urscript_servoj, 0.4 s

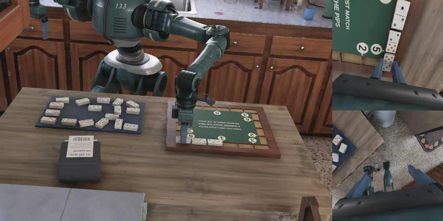R joints 120 53 -97 119 -66 97 -114, 364 -203 1063, 0 0 -100, 0 -100 0, 110. L joints 106 73 -117 75 -85 77 117, 459 552 886, 4 4 -100, 89 46 5, 24. Torso joints 352. Base. Camera 1523 1001 1647, -78 -38 -50, -48 88 7
servoj([2.1015, 0.9309, -1.6914, 2.0698, -1.1464, 1.6885, -1.9966]) # right
rq_move(0) # right
servoj([1.8422, 1.2770, -2.0496, 1.3012, -1.4795, 1.3422, 2.0468]) # left
rq_move(200) # left
set_torso([0.352])
set_base([0.000, 0.000, 0.0000])

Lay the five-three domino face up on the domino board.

servoj([1.8199, 1.2543, -2.0439, 1.2457, -1.4254, 1.3591, 2.0050]) # left
rq_move(221) # left
